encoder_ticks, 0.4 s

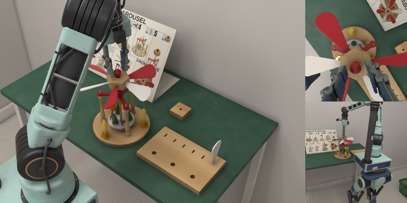R joints 33 24 67 106 -26 64 -31, 451 155 275, 5 1 -100, 96 -29 5, 40. Torso joints 369. Base. Camera -278 -606 1061, 57 48 -67, 64 -77 0
2424,2321,2807,3252,1755,2771,1701,40,369,0,0,2048

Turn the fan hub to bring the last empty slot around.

2419,2328,2798,3268,1746,2747,1708,40,369,0,0,2048
